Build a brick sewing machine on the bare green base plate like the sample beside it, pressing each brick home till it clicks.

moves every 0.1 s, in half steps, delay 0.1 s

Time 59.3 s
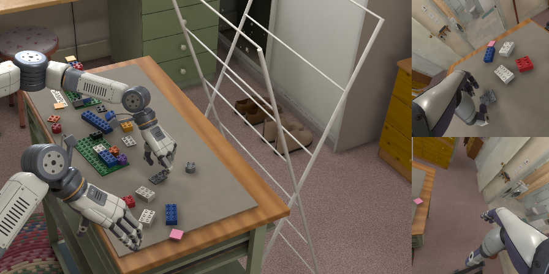C538 R465730467500600500600500492096t515488623i521606624m504606625r487607622l472604602e399713403 L481795592500600500427500569026t517481606i516425608m506456574r490460566l478461560e387734628

hold
hold
hold
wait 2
L500508498
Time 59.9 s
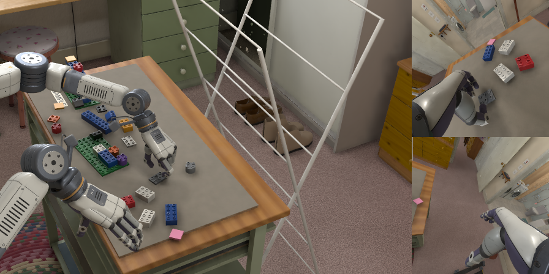C538 R465730467500600500600500492096t515488623i521606624m504606625r487607622l472604602e399713403 L481796592500600500427500569026t517481606i516425608m506456574r490460566l478461560e387735628

L500516498
L500526498
L500530500
L500528500
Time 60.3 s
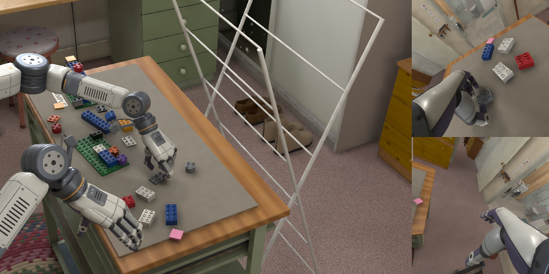C538 R465730467500600500600500492096t515488623i521606624m504606625r487607622l472604602e399713403 L481799592500600500427500569026t517481606i516425608m506456574r490460566l478461560e387736627

L500518500t500495500i500505500
L500510500
L500508500i500505500
L500504500i500505500
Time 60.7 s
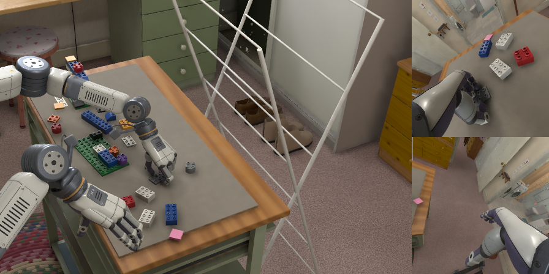C538 R465730467500600500600500492096t515488623i521606624m504606625r487607622l472604602e399713403 L481803592500600500427500569020t517478606i517429608m506456574r490460566l478461560e388738627

Li500505500
Lt501498500i501505500
Lt500501500i500501500
Lt500499499i500501499m500500498r500500498l501500498
Lm500500497r500500497
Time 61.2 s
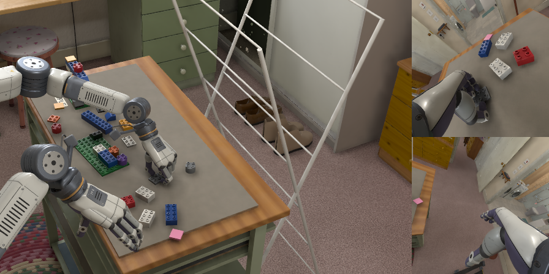C538 R465730467500600500600500492096t515488623i521606624m504606625r487607622l472604602e399713403 L482803592500600500427500569017t517477607i517433608m506456574r490460566l478461560e388738627

Lt500497499i500503499m500500497l501500497
Lm500500497r500500497
Lt500498500m500500497l500499498
Lr499499498
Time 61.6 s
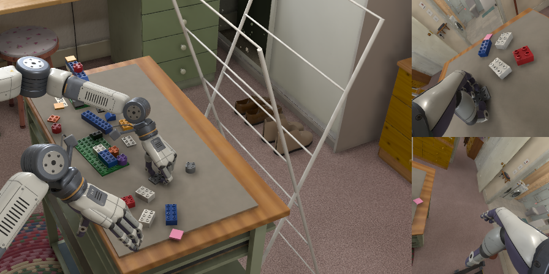C538 R465730467500600500600500492096t515488623i521606624m504606625r487607622l472604602e399713403 L481803592500600500427500569016t517475606i517433608m506456570r491460562l479461557e388738627

Ll500499499
hold
hold
L500488500500498500500e499486504
L496474501500496500500
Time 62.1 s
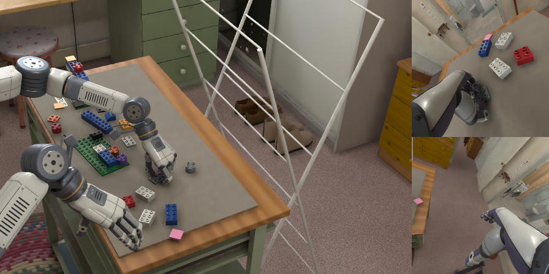C538 R465730467500600500600500492096t515488623i521606624m504606625r487607622l472604602e399713403 L481803592500600500427500569016t517475607i517433608m506456569r490459561l479460555e388738627

L487468506500484500500
L474472511500472500500
L466478514500464500500
L462484515500462500500
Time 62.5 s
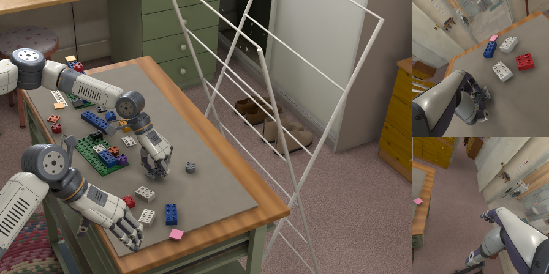C538 R465730467500600500600500492096t515488623i521606624m504606625r487607622l472604602e399713403 L477797593500600500417500556015t517475607i517433608m506456569r490459561l479460555e382732632

L462490515500462500500
L462490515500460500500
L462488515500460500500
L462488515500460500500
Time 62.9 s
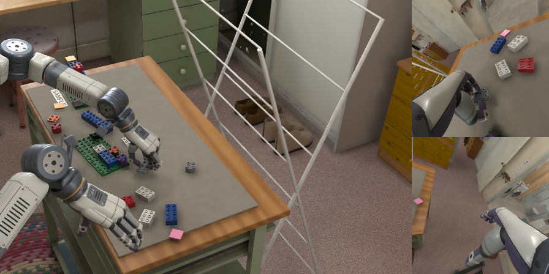C538 R465730467500600500600500492096t515488623i521606624m504606625r487607622l472604602e399713403 L470795596500600500406500535015t517475607i517433608m506456569r490459561l479460555e375729636

L462488515500460502500
L462490515500458502500
L464490514500460500500
L462488513500460500500
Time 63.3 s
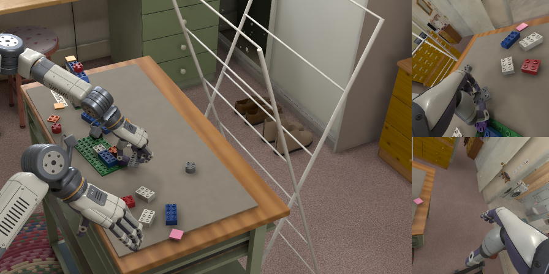C538 R465730467500600500600500492096t515488623i521606624m504606625r487607622l472604602e399713403 L462793600500600501400500504015t517475607i517433608m506456569r490459561l479460555e366727640

L462488515498460500500
L464488516498460500500
L464488518500460500500
L464488516500460500500
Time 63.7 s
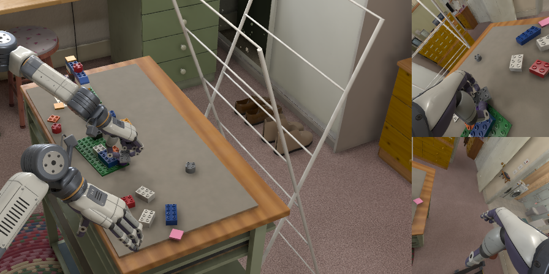C538 R465730467500600500600500492096t515488623i521606624m504606625r487607622l472604602e399713403 L455790602500600500402500480015t517475607i517433608m506456569r490459561l479460555e362726642

L462490515500460500500
L462490513500460502500
L464490514500462502500
L466492514500464502500
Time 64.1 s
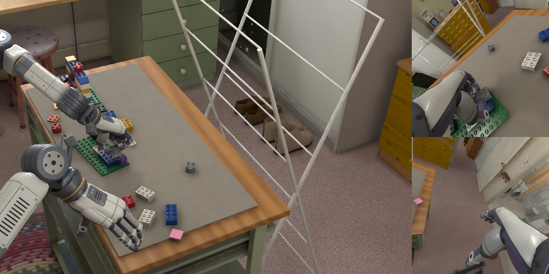C538 R465730467500600500600500492096t515488623i521606624m504606625r487607622l472604602e399713403 L447788605500600500411500454015t517475607i517433608m506456569r490459561l479460555e359725643

L472508511500470500500
L481524508500478500500
L489530505
L496526501
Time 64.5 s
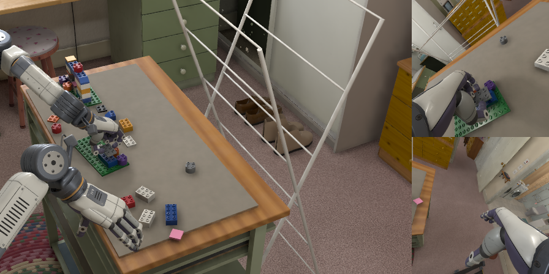C538 R465730467500600500600500492096t515488623i521606624m504606625r487607622l472604602e399713403 L442790607500600500422500438015t517475607i517433608m506456569r490459561l479460555e358725643

L500514500
hold
hold
hold
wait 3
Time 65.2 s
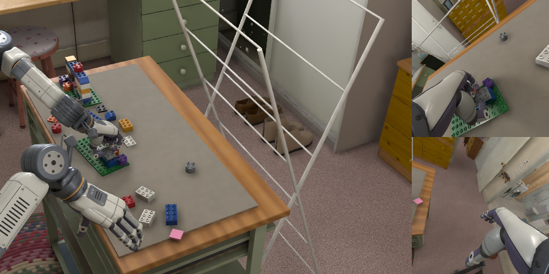C538 R465730467500600500600500492096t515488623i521606624m504606625r487607622l472604602e399713403 L442793607500600500422500438015t517475607i517433608m506456569r490459561l479460555e358726643

L502508502494500499500
L502516502486500498500
L502516502
L502508502494500499500
L500504500
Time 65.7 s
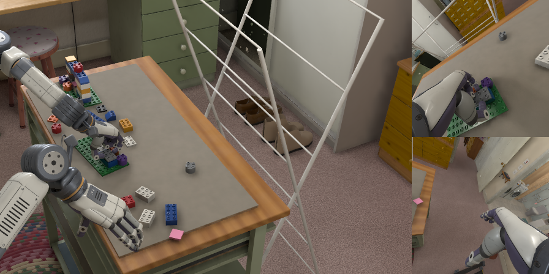C538 R465730467500600500600500492096t515488623i521606624m504606625r487607622l472604602e399713403 L442795608501600494422497438015t517475607i517433608m506456569r490459561l479460555e357726643

L500504500
L500504500
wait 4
L500502500i500502500
L500500500t500500501i500501500
L500498500t500502500i500498500
Lt499505500i499496500
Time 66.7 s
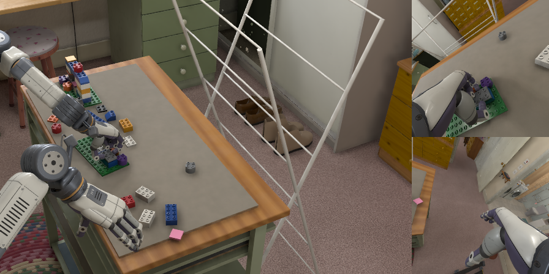C538 R465730467500600500600500492096t515488623i521606624m504606625r487607622l472604602e399713403 L442795608501600493422496438016t517475607i517432608m506456569r490459561l479460555e357726643

L500490500t500504500
L500482500502500500500t500502500i500497500m500500501r500500501l500500501
L498484500506500501500m500500503r500500502l500501502
L498492498510500501500t501494500i501507500m500500506r500500505l500501504
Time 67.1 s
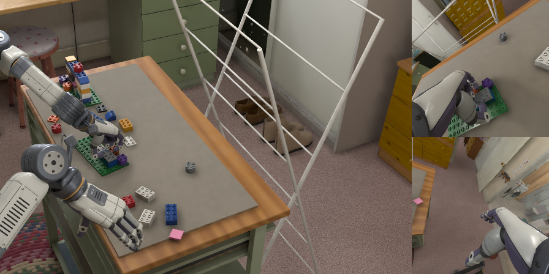C538 R465730467500600500600500492096t515488623i521606624m504606625r487607622l472604602e399713403 L442793608501600494422497438022t517479607i517428608m506456569r490459562l479460556e356725644

L500500498510500501500t501491500i501505500
L500502498508500501500t500493498i501507497m500500501r500500501l501500501
Lt500499499i500505499m500500501r500500501l501500501
Lt500495500i500505500
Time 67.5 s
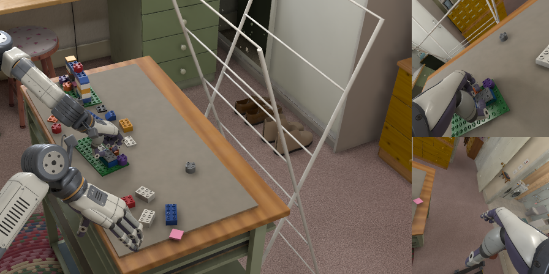C538 R465730467500600500600500492096t515488623i521606624m504606625r487607622l472604602e399713403 L442793607500600500422500438011t517471606i518435607m506456574r490460565l479460559e358726643

Lt500498501m500500501
hold
L500500500t500498500
Lt501497498i501505498m500500499r500500499l500500499
L500504500t502488494i503513494m500500497r500500497l500500497
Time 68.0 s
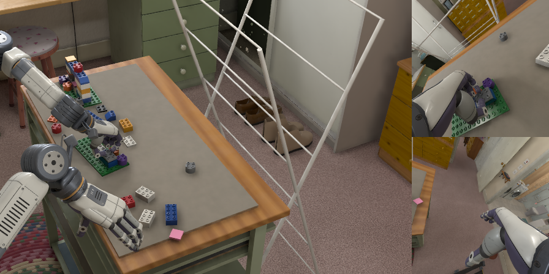C538 R465730467500600500600500492096t515488623i521606624m504606625r487607622l472604602e399713403 L442793607500600500422500438006t517469607i518438608m506457574r490460566l479461560e358726643

L500510500t500498499i500502499m500499500r500500499l500501500
L500516500t500502502i499496502m500500501r500500501l500500501
L500518500
L500520500i499495503e506494501
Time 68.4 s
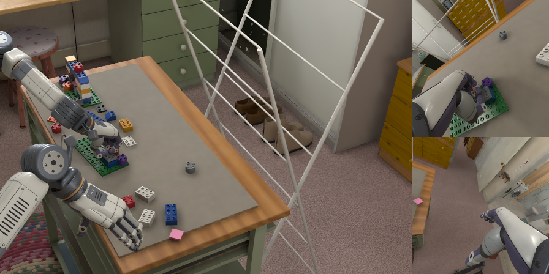C538 R465730467500600500600500492096t515488623i521606624m504606625r487607622l472604602e399713403 L442794607500600500422500438000t518463604i519444605m506456573r490460565l479461559e359726643

L500524502t500505503i499495503e506496499
L500522502i498494504
Lt499506504
Lt500506505i498493505
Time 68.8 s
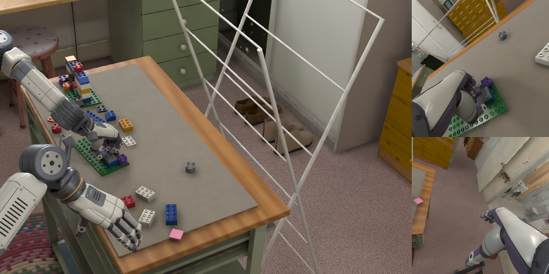C538 R465730467500600500600500492096t515488623i521606624m504606625r487607622l472604602e399713403 L442795607501600500422501438000t517464604i519443605m506457574r490460566l479461560e359726643

Lt500507505i498492506
Li498492506
Lt500508505i498491506
Lt500508505
Li498491506
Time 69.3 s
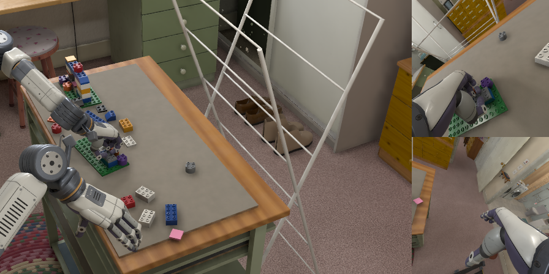C538 R465730466500600500600500492096t515488623i521606624m504606625r487607622l472604602e399713403 L442795607501600500422501438002t517466605i518441606m506457574r490460566l479461560e359726643

Lt500505503i498494504
L498514504t500506503i498493504
L498504504t501505502i499494502
L499492504t500504501i499495501
L499484504
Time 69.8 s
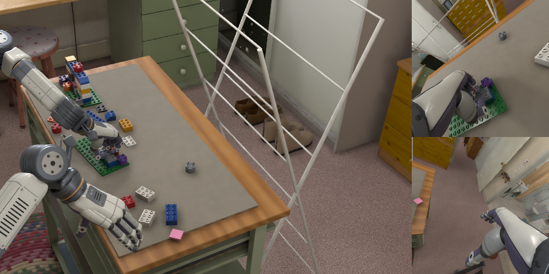C538 R465730467500600500600500492096t515488623i521606624m504606625r487607622l472604602e399713403 L442794607500600500422500438008t518470607i518437608m506457574r490460566l479461560e359725643

L500474502
L498466500
L500468498
L502476498
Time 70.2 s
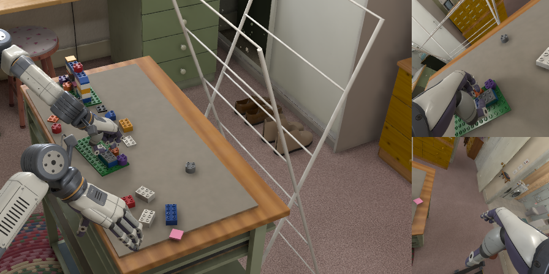C538 R465730467500600500600500492096t515488623i521606624m504606625r487607622l472604602e399713404 L442789608500600500422500438009t517471607i517435608m506457574r490460566l479461560e358725643

L502486500
hold
hold
hold
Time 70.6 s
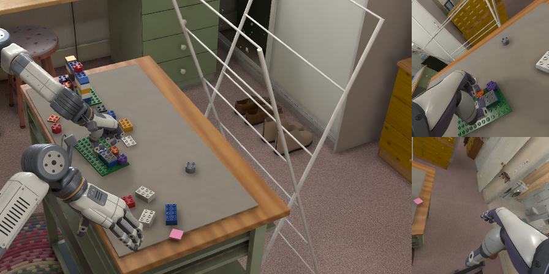C538 R465730467500600500600500492096t515488623i521606624m504606625r487607622l472604602e399713404 L442786608500600500422500438009t517471607i517435608m506457574r490460566l479461560e358724643

Lt500501501i500499502m500500501
Lt501507509i499491511m499499512
Lt501522517i501476517m498487534
Lt501533515i504466513m499457547
Lt499532507i505471504m500443537
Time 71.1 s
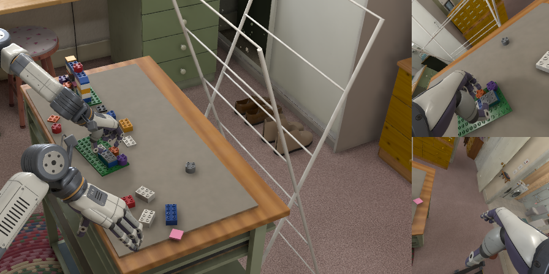C538 R465730467500600500600500492096t515488623i521606624m504606625r487607622l472604602e399713403 L442787608500600500422500438048t518491623i518411625m505444609r490460566l479461560e358724643

Lt498521500i506484499m502456516
Lt497510499i504493499m502474502
hold
hold
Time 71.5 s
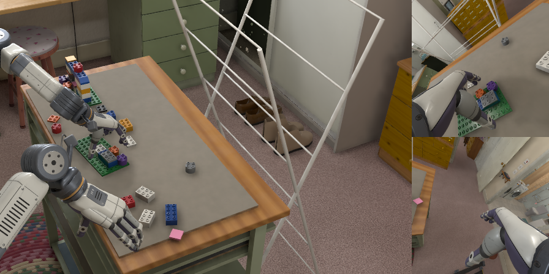C538 R465730467500600500600500492096t515488623i521606624m504606625r487607622l472604602e399713403 L442787608500600500422500438096t516512623i524394624m506397626r490460566l479461560e358724643

hold
L507500491500502500500t500489501i500512501m500512500
L519500478500506500500m500512500
L538500458500512500500t500485501i500513501m500511500
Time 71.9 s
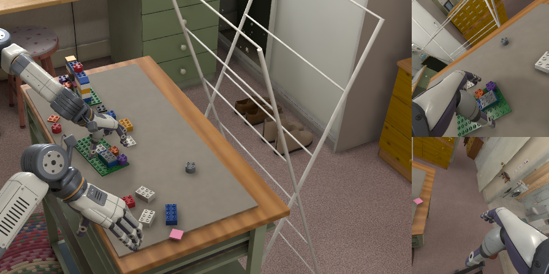C538 R465730467500600500600500492096t515488623i521606624m504606625r487607622l472604602e399713403 L443787606500600500421500438090t515506624i524401626m506401626r490460566l479461560e358724643

L552500442500518500500t500488500i500512500m500512500
L561502431500520500500t500487500i500512500m500512500
L564502427500522500500t500487500i500510500m500512500
L564500427500522500500t500494500i500506500m500508500
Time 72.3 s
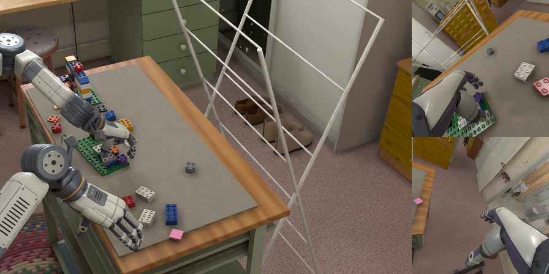C538 R465730467500600500600500492096t515488623i521606624m504606625r487607622l472604602e399713404 L455787593500600500413500450056t515488624i524418626m506417626r490460566l479461560e373728638

L564500427500522500500t500490499i499505500m500505499r500500499l500500499
L566500428500522498500t500498500i500504500m500505500r500501500l501500500
L566500428500522498500t500497500i500504500r500501500e564504456
L564498427500522498500t500489499i500507499m500507499r500500499l500500499
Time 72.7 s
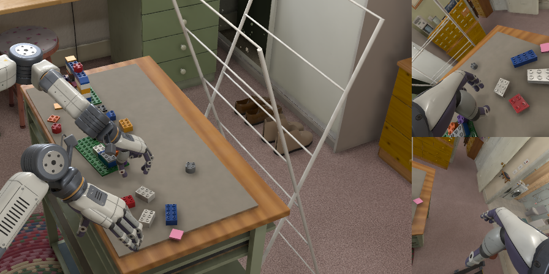C538 R465730467500600500600500492096t515488623i521606624m504606625r487607622l472604602e399713404 L467787580500600500407500462044t515482624i524423626m506423625r490460566l479461559e383730631

L564498427500520500500t502472493i499515497m499513496r500500497l500500497
L564500427500520500500t500501500i500499500m500499500r500499500l500500501
L564500427500522498500i500495501l500500501
L563502429500522498500r500500502
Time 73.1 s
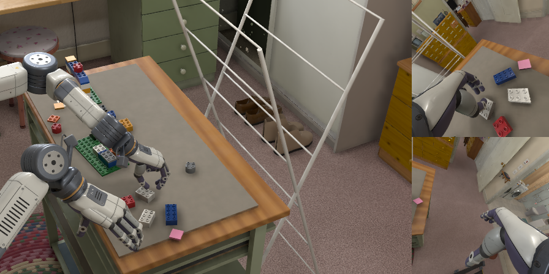C538 R465730467500600500600500492096t515488623i521606624m504606625r487607622l472604602e399713404 L480787566499600501403500476025t516470622i523430625m506430624r490460565l479461559e396731621

L561502431500520500500
L552506442498516500500
L538512454498514498500
L521518474
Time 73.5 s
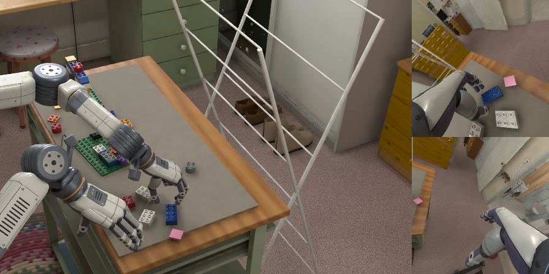C538 R465730467500600500600500492096t515488623i521606624m504606625r487607622l472604602e399713404 L492788552500600500400500490041t515481624i523425625m506425625r490460566l478461559e407733607

L509516491e507500489
L502510500500500500500
L500504500
hold
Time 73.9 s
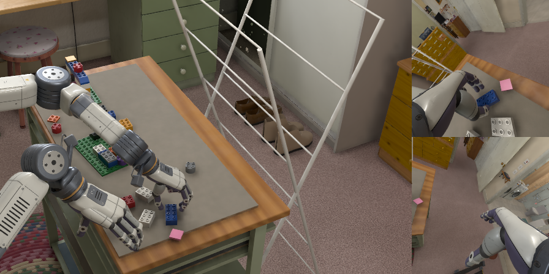C538 R465730467500600500600500492096t515488623i521606624m504606625r487607622l472604602e399713404 L493790551500600500400500492041t515481624i523425625m506425625r490460566l478461559e408733606

hold
hold
L500512500
L498524500
L498528498
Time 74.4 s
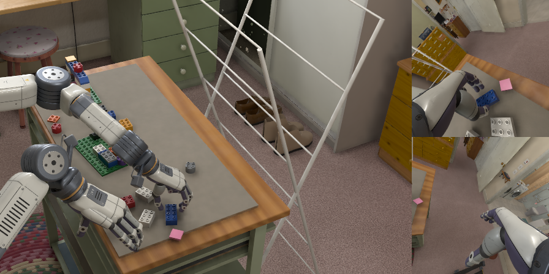C538 R465730467500600500600500492096t515488623i521606624m504606625r487607622l472604602e399713403 L493792551500600500400500492041t515481624i523425625m506425625r490460566l478461559e407734606

L500524500t500495500i500505500m500505500
L500516500
L500510500t500495500i500505500m500505500
Lt500496500i500505500m500505500
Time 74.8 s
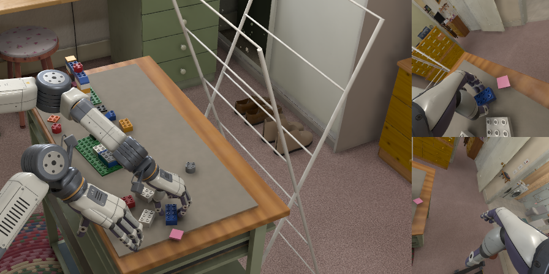C538 R465730467500600500600500492096t515488623i521606624m504606625r487607622l472604602e399713403 L493796551500600500400500492034t515478624i523429625m506428625r490460566l478461559e407736605

Lt500497500i500505500m500505500
Lt500501500i500501500m500501500
Lt500496499i500502499m500501499r500500499l501500499
Li500501499r500500497l501500498
Lt500494499i500503499m500502499l501500497
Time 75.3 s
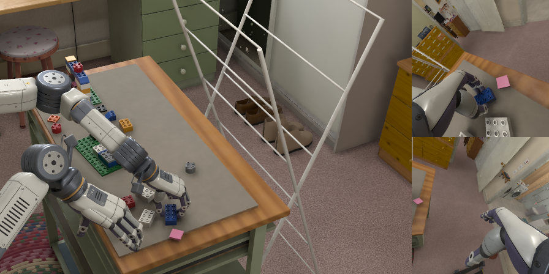C538 R465730467500600500600500492096t515488623i521606624m504606625r487607622l472604602e399713403 L493796551500600500400500492030t515476624i524432626m506431625r490460566l479461559e407736605

Lr500500497
Lr500499498l500499498
Lt500496500r500499498
hold
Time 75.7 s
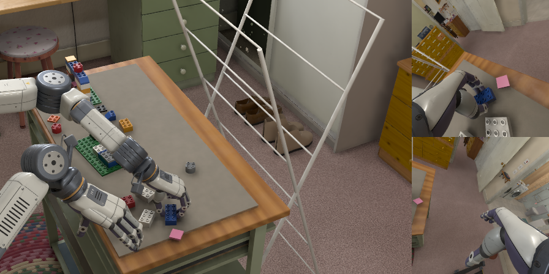C538 R465730467500600500600500492096t515488623i521606624m504606625r487607622l472604602e399713403 L493796551500600500400500492029t515475624i524432625m506431625r490459562l479460556e407736605

hold
hold
L500486500
L498470504
